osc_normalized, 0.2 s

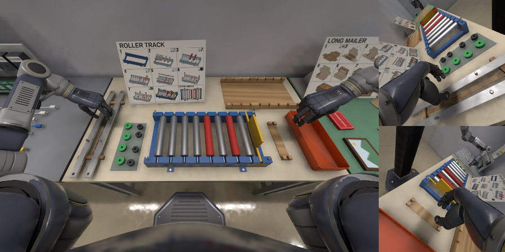R 396 -434 152, 0 0 -100, -18 98 0, 26, tips 15 26 125, 24 67 125, 6 68 125, -10 41 66, -21 40 59. L 473 395 84, 0 0 -100, -1 100 0, 36, tips 15 -22 124, 24 -72 125, 6 -72 125, -10 -40 67, -21 -39 59. Base. Head 0 56. Camera 105 0 557, 56 0 -83, 0 -100 0

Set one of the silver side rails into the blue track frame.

[0.001, -0.002, -0.001, 0.000, 0.000, 0.000, 0.46, 0.000, 0.000, 0.000, 0.000, 0.000, 0.000, 0.000, 0.000, 0.000, 0.000, 0.000, 0.000, 0.000, 0.000, 0.000, 0.003, 0.001, -0.091, -0.001, 0.001, -0.005, 0.25, 0.000, 0.000, 0.000, 0.000, 0.000, 0.000, 0.000, 0.000, 0.000, 0.000, 0.000, 0.000, 0.000, 0.000, 0.000, 0.000, 0.000, 0.000, 0.000, 0.000]
